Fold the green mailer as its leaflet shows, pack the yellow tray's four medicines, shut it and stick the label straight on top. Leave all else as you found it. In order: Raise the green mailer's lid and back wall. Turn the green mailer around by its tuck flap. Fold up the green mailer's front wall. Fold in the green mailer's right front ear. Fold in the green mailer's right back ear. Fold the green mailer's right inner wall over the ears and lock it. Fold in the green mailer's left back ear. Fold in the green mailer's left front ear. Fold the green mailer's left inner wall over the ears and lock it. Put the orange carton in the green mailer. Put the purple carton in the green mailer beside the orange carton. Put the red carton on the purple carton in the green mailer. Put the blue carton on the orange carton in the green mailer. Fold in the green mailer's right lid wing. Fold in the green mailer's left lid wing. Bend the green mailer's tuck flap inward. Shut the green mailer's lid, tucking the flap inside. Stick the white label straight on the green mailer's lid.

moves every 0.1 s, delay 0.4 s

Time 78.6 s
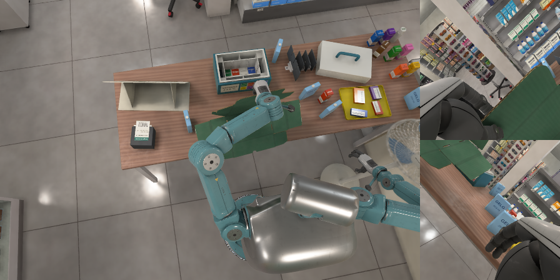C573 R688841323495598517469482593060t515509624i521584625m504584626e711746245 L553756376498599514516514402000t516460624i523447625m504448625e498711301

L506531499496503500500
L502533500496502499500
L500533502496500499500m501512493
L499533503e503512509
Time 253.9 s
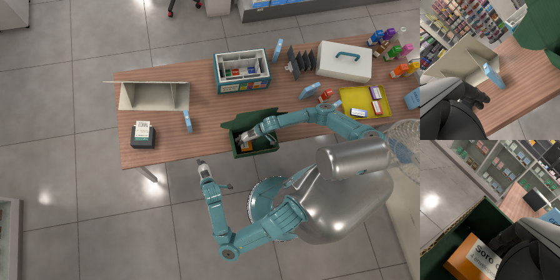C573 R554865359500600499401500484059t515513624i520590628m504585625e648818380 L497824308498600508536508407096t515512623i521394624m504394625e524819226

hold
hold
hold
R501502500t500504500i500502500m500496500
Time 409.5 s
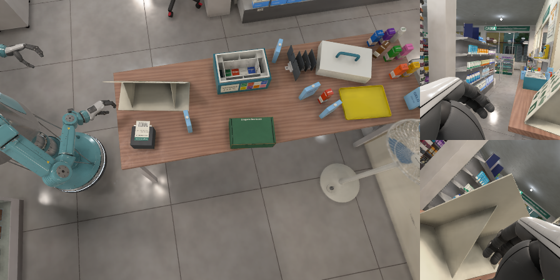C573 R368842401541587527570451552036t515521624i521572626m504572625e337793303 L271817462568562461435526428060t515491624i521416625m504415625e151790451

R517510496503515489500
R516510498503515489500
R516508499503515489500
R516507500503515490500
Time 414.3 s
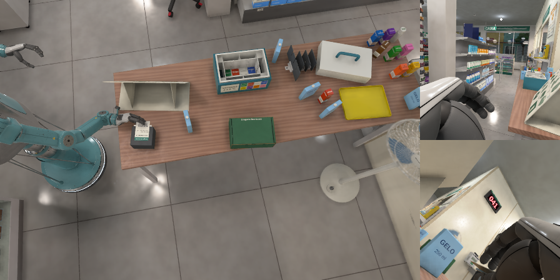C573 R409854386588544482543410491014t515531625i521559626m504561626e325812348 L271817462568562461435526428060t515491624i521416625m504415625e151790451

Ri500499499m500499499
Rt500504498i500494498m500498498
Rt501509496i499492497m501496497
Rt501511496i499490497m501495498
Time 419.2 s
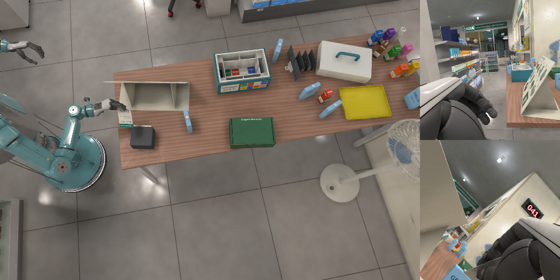C573 R391820394574567511565425514000t516540624i521550626m504553625e328804312 L273817464556573461422530445031t516476624i521431625m504429625e156782463

R480493508504487513500 L501499503506507503500t500502501
R478494510505487513500 L501498503506507503500
R477495511505487512500 L500498504506507504500
R476495513506487512500 L501498504506507503500
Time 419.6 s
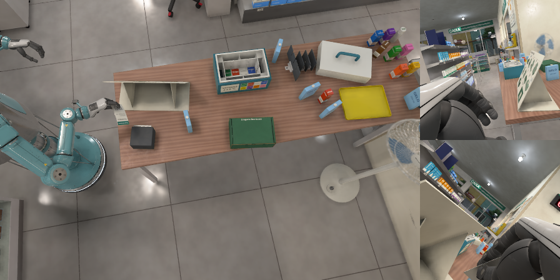C573 R383817395557577527573437526000t516540624i521550626m504553625e334794302 L274817466549579462416531455029t515475624i521431625m504430625e158778468

R476496515507488512500e509486495 L501498504506507503500
R475498516508488512500e507490498 L501498504505507504500
R474498517509488512500 L500498505505506504500
R473498518509488512500 L500498505506506503500
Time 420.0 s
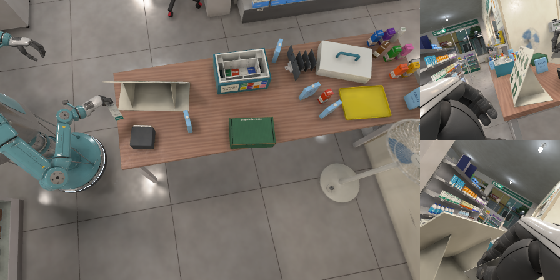C573 R373814400535584541578449537000t516540624i521550626m504553625e338786297 L274816467541584465410530467032t515477625i521430625m504430626e161775472

R473499520510488511500 L500498505506507503500
R473500521511488511500 L501498506506507504500
R473501521511489510500t502508497m500496498 L501498506505507504500
R472501521512489510500 L500498506505507503500
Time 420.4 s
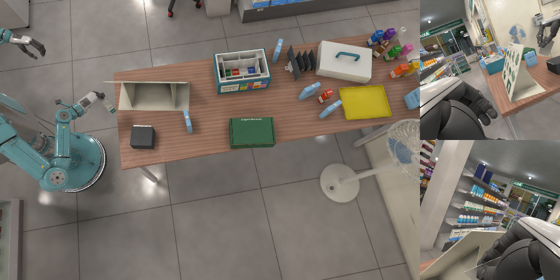C573 R361813407512582555578458546000t516540624i521550626m504553625e340783296 L274816469533589468406527479032t515477625i521430625m504430626e164774474

R472501521513489509500 L500498507506507503500
R473502521513489508500 L500498507506507504500
R475502521513489507500 L500498507506507504500
R476503520514489507500 L500499508506507504500
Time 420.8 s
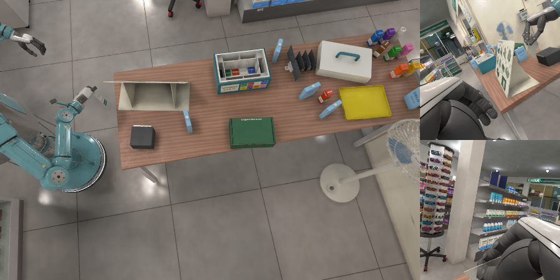C573 R349812416489573567576462553000t516540624i521550626m504553625e338787298 L274815472525593473403524491032t515477625i521430625m504430626e167773476

R476503520514489506500 L501498508505507503500
R476502519515489505500 L501498508505507503500
R477502518515489504500 L500498509506507504500
R479503517515489503500 L500498509506506504500
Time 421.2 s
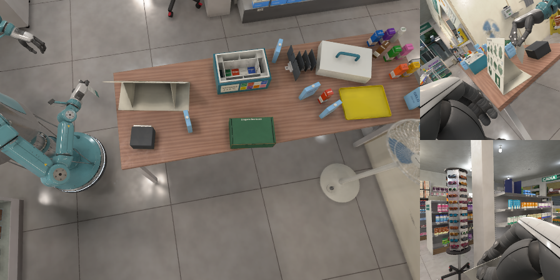C573 R337813426469557576572461558000t516540624i521550626m504552625e334795303 L273814475518596479402519503032t515477625i521430625m504430626e170772478

R481502517515489503500 L501498509505507503500
R482502516515489502500 L501499510505507503500
R483501514515489501500e494513527 L501499510506507504500
R485501513515489500500e495511528 L501499511506507504500
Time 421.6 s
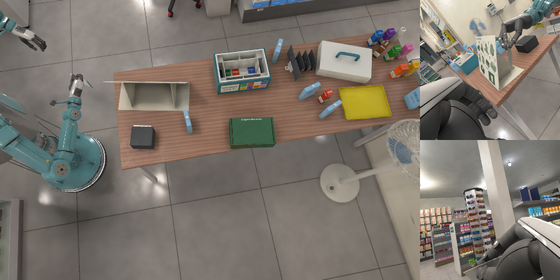C573 R326813434453537580565453559000t516540624i521550626m504552625e329803310 L273814479511598486402513515032t515477625i521430625m504430626e174772480

R486501511514489499500e497509529 L500499511505507504500
R489501509512490499500 L500499509504506503500
R492500507509493499500 L500499507504504502500
R495500504505496499500
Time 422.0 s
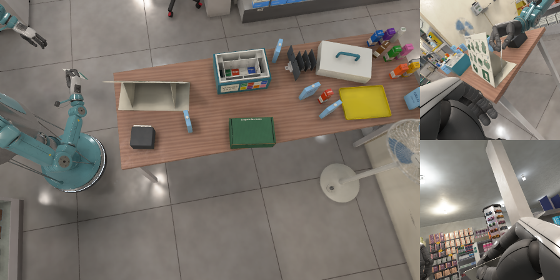C573 R317813441440517578557441557000t516540624i521550626m504552625e326809321 L273813483505600493403507525032t515477625i521430625m504430626e178771482

hold
hold
hold
hold
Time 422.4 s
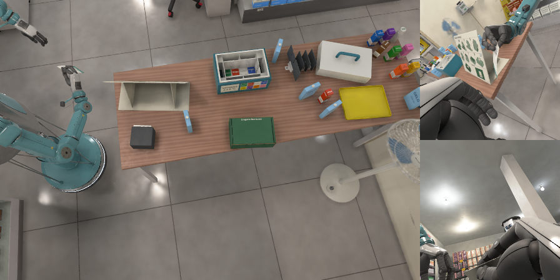C573 R312813445429505571549431553000t516540624i521550626m504552625e325812332 L273813487500600499406501534032t515477625i521430625m504430626e182770483

B499499500
B498497501
B496494503
B493489506
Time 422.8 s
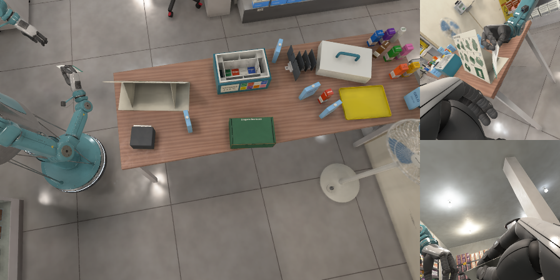C573 R312813445429504570547430553000t516540624i521550626m504552625e325812333 L273813488500600500406500534032t515477625i521430625m504430626e182769483

B489484509
B486479511
B483474513
B480470515
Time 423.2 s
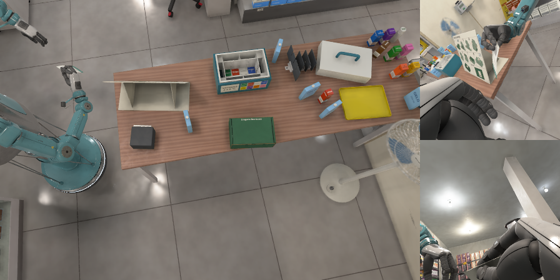C573 R312813444428504570547430553000t516540624i521550626m504552625e326812332 L273813486500600500406500534032t515477625i521430625m504430626e182769481

B478466518
B476462520
B473459522
B471456523
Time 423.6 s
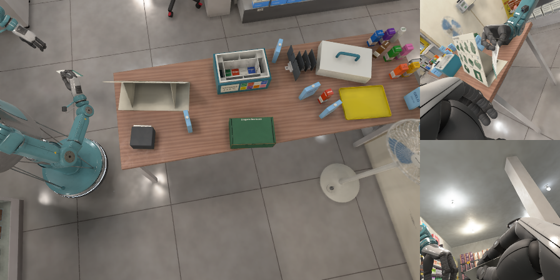C573 R313813437426504567545430555000t516540624i521550626m504552625e331812325 L273813477500600500405500530032t515477625i521430625m504430626e182769470

B469452525
B467449526
B466446528
B465444529
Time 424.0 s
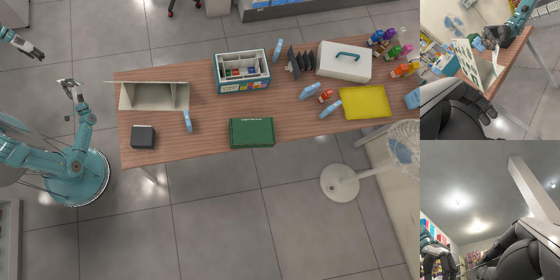C573 R316813423422504563542430557000t516540624i521550626m504552625e340812312 L273813461500600500403500525032t515477625i521430625m504430626e183769448

B463442530
B462441530
B461440531
B461439532
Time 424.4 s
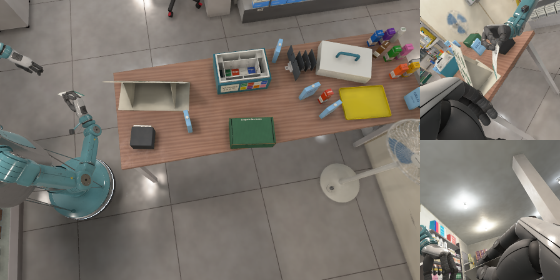C573 R321813404417504556537430560000t516540624i521550626m504552625e354812296 L275813439500600500401500517032t515477625i521430625m504430626e187769418

B461439532
B461439532
B461439532
B462439531
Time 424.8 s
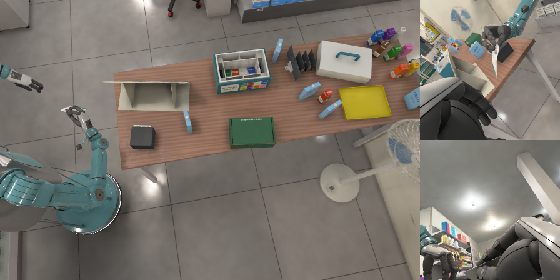C573 R329813382413504548532430564000t516540624i521550626m504552625e372812278 L280813413500600500400500507032t515477625i521430625m504430626e194769384

B462440530
L501500501 B463442530
B464444529
B466446528
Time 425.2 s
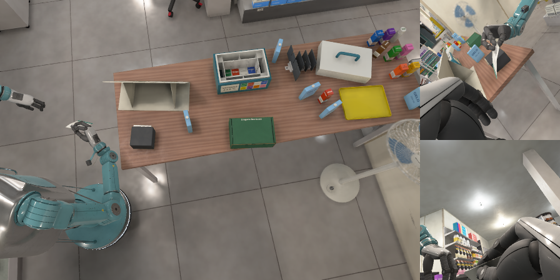C573 R339813361408504539525430566000t516540624i521550626m504552625e392812261 L287813387500600500400500498032t515477625i521430625m504430626e204769349

B467449527
B469452525
B471455523
B473458522
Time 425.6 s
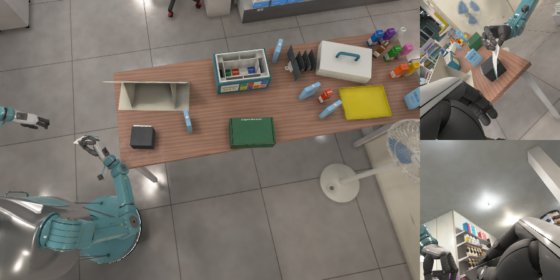C573 R351813342405504531519430568000t516540624i521550626m504552625e413812247 L297813363500600500401500488032t515477625i521430625m504430626e218769318

B475462520
B478466518
B480470516
B483474514
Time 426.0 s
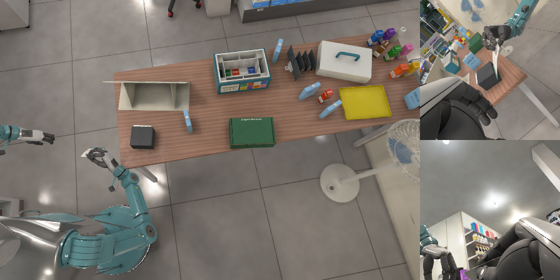C573 R362813327403504523514430570000t516540624i521550626m504552625e431812237 L307813343500600500402500481032t515477625i521430625m504430626e231769293

B486478511
B489483509
B492488506
B495493504
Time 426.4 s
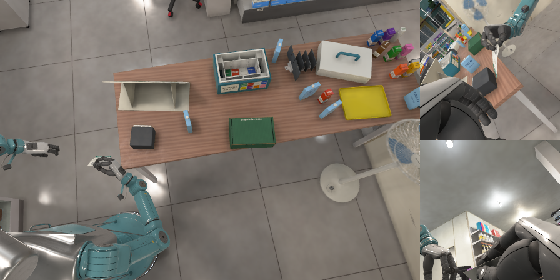C573 R370813316402504518510430570000t516540624i521550626m504552625e445812231 L315813330500600500403500475032t515477625i521430625m504430626e242769275

hold
Rt501508497m500498499 B500497500
B502492500
B503486500
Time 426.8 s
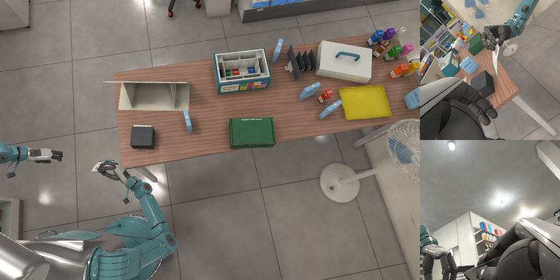C573 R375813311401504515508430571000t516540624i521550626m504552625e452812228 L319813323500600500404500472032t515477625i521430625m504430626e248769266

B504481500
B506476500
B507470500
B508465500
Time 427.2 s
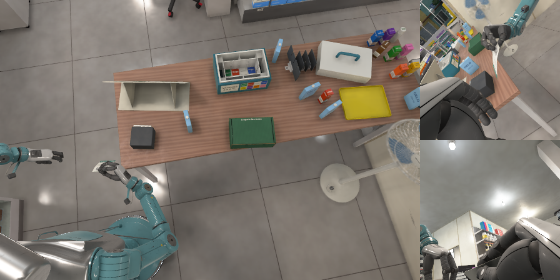C573 R376813311401505515507430571000t515540623i521550626m504552625e454812228 L320813323500600500404500472032t515477625i521430625m504430626e250769266

B510461501
B511456501
B512452500
B513448500
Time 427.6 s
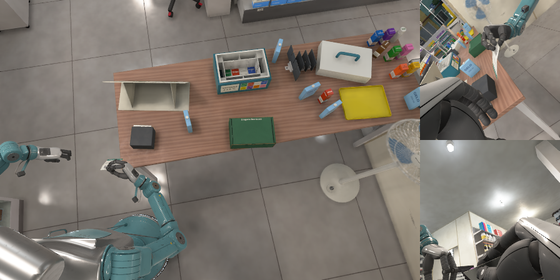C573 R387813314401504515507430571000t515540623i521550626m503552625e464812231 L331813325500600500404500472032t515477625i521430625m504430626e260769268

B513445500
B514442500
B515439501
B516436501
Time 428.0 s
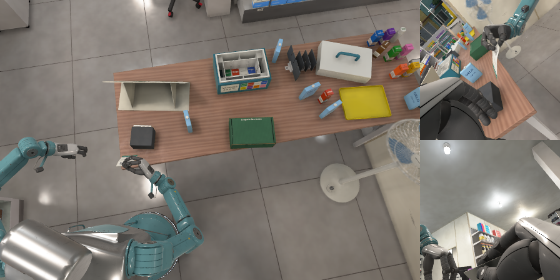C573 R406813318401504514507430571000t515540623i521550626m503552625e483812235 L350813330500600500404500472032t515477625i521430625m504430626e279769272

B516433500
B517431500
B517431501
B517430501
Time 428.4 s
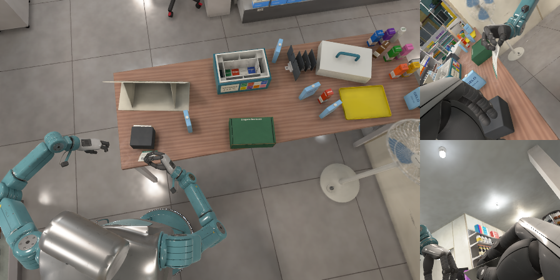C573 R431813324401504514507430571000t515540623i521550626m503552625e509812241 L375813335500600500404500472032t515477625i521430625m504430626e305769278

B517429500
B518429500
B518430500
B517430501
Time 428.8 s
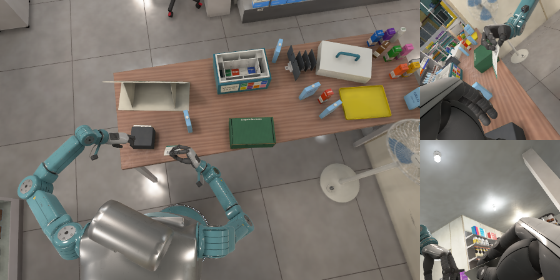C573 R462813331401504514507430571000t515540623i521550626m503552625e539812248 L406813342500600500404500472032t515477625i521430625m504430626e335769285

B516431501
B516433500
B516436500
B516438500
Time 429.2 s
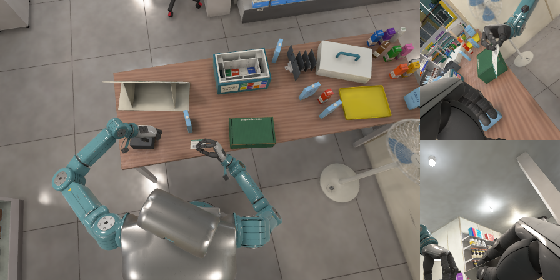C573 R493813338401504514507430571000t515540623i521550626m503552625e570812256 L437813350500600500404500472032t515477625i521430625m504430626e366769292

B515441501
B514444501
B513447500
B512451500
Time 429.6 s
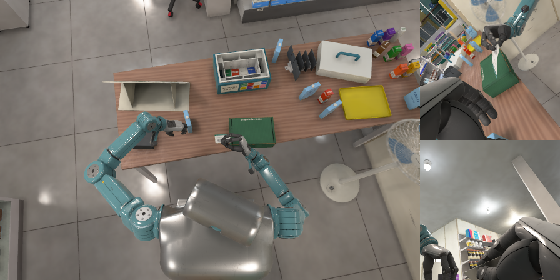C573 R523813345401504514507430571000t515540623i521550626m503552625e600812263 L467813357500600500404500472032t515477625i521430625m504430626e396769299

B510456500
B509460500
B509464500
B508469500
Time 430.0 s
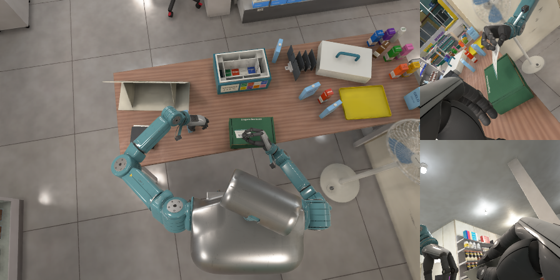C573 R548813351401504514507430571000t515540623i521550626m503552625e625812269 L492813363500600500404500471032t515477625i521430625m504430626e421769305

B506475500
B505480500
B504485501
B502491501
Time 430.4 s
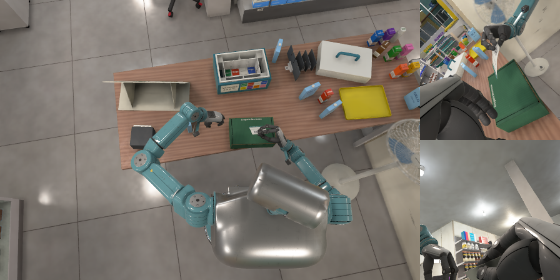C573 R566813355401504514507430571000t515540623i521550626m503552625e643812273 L510813367500600500404500471032t515477625i521430625m504430626e439769309

hold
hold
hold
hold
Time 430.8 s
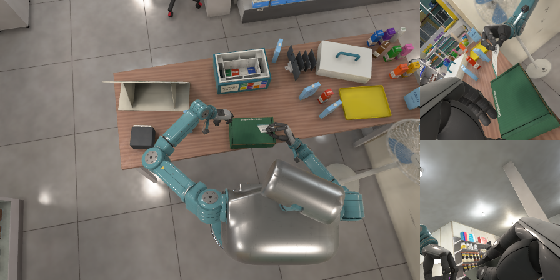C573 R575813358401504514507430571000t515540623i521550626m503552625e653812276 L519813369500600500404500471032t515477625i521430625m504430626e448769311

hold
hold
hold
R496503503499500500500 L503505502
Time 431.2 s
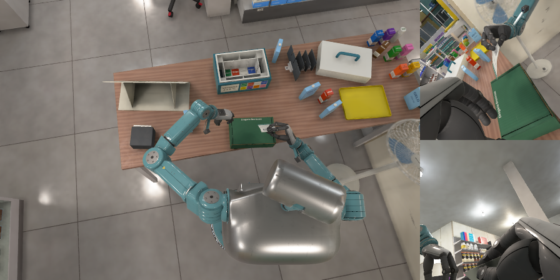C573 R575813358401504514507430571000t515540623i521550626m503552625e653812276 L519813369500600500404500471032t515477625i521430625m504430626e449769311

R492507508497500500500 L507510504
R488510512496500500500 L511516506
R486513514495500500500 L513520507
R485514515494501500500 L514522507
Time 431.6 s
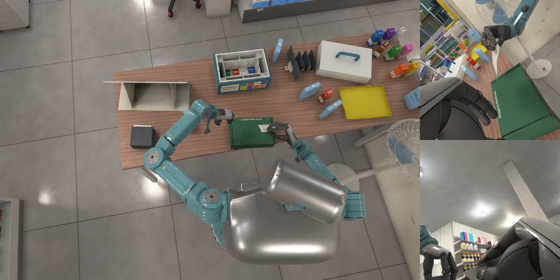C573 R576813358401504514507430571000t515540623i521550626m503552625e653812276 L520813369500600500404500471032t515477625i521430625m504430626e449769311

R484514515494501499500 L515521508
R484514515494500499500 L515521508
R485513515494500500500 L514521507500501500500
R487511512495500500500 L511518506
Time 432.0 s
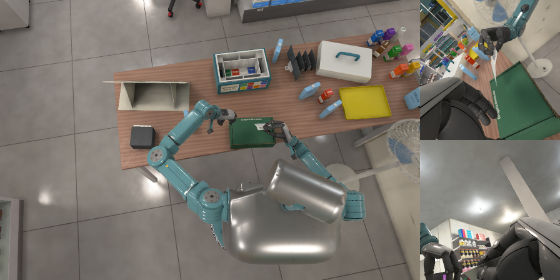C573 R571817363401505513507433574000t515540623i521550626m503552625e649813280 L524819371500600500404500471032t515477625i521430625m504430626e453773314

R491508509496500499500 L508512505
R495504505 L505506503
hold
hold
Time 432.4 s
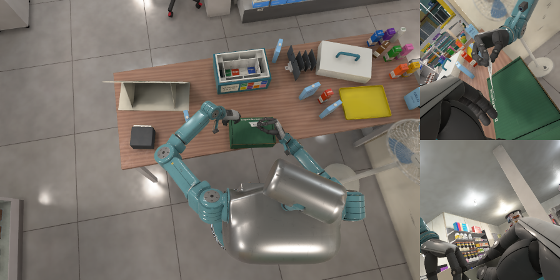C573 R565823369401506513507440580000t515540623i521550626m503552625e642814286 L530828374500600500404500472032t515477625i521430625m504430626e460777317

R500500500
hold
hold
R500500501
